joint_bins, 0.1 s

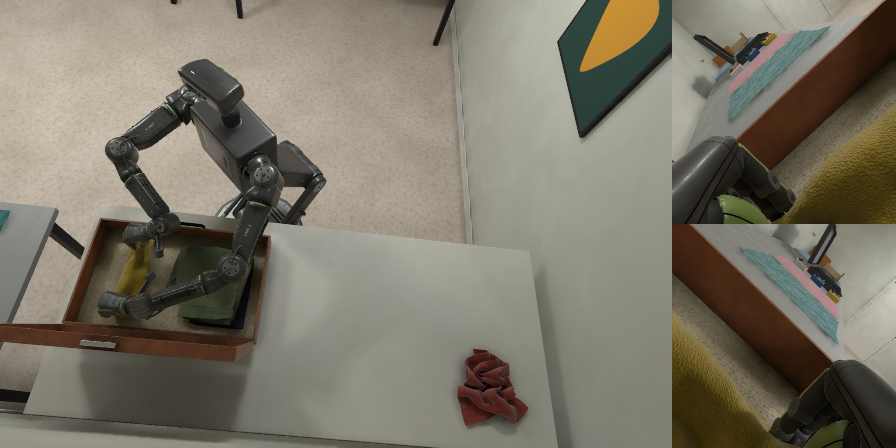R joints 86 -3 -105 86 46 -109 124, 506 12 42, 19 -19 -96, 78 -57 27, 8, tips 10 26 124, 21 48 125, 3 50 127, -13 48 121, -28 88 110. L joints 73 34 -77 55 114 -43 -52, 669 165 44, 19 -20 -96, -56 78 -27, 7, tips 25 -29 124, 22 -53 126, 6 -49 126, -12 -47 122, -28 -49 109. Torso joints 350. Base. Camera 450 852 1516, -36 -27 -90, -75 66 10

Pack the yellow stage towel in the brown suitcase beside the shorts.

128 130 131 128 130 131 126 0 128 128 128 128 128 128 128 128 128 128 128 128 128 128 128 130 125 126 125 126 125 131 0 128 128 128 128 128 128 128 128 128 128 128 128 128 128 128 128 128 128 128
